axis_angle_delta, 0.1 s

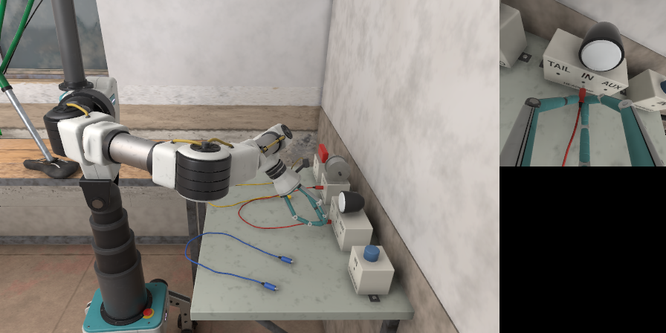R 687 -177 50, 65 -20 -74, -29 -96 0, 6, tips 0 -14 199, 8 4 199, -1 6 197. Base. Camera 384 -1026 696, 8 88 -47, 100 -9 1

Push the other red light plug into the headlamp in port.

position: 0.5 0.2 0.1; rotation: 0.03 0.02 -1.00 1.7; gripper: 0.0; thumb: 0.0 1.5 -0.5; index: -1.5 -1.1 -0.8; middle: 1.1 -1.2 -0.6
base: 0.0 0.0 0.0
